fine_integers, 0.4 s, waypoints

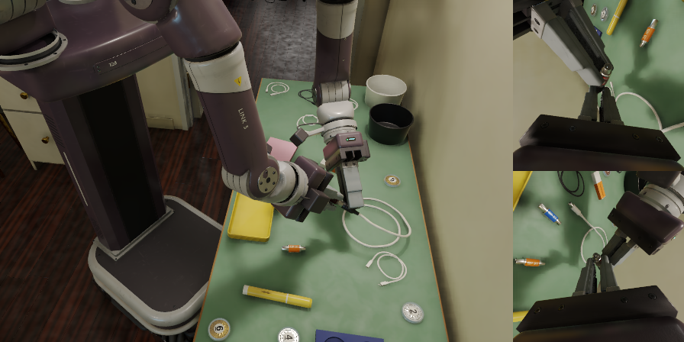R 534 33 119, 27 69 -67, 14 65 74, 13. L 566 64 103, 62 -57 -53, -41 35 -84, 11. Base. Camera 725 -437 660, -44 57 -69, 79 61 0
53369,3281,11880,3615,26764,11761,1280,56560,6434,10313,-10143,22435,-12462,1127,0,0,0

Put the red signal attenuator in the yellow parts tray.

53993,3419,11735,3734,26603,11628,0,57160,6513,10009,-10066,22613,-12629,0,5,-2,0
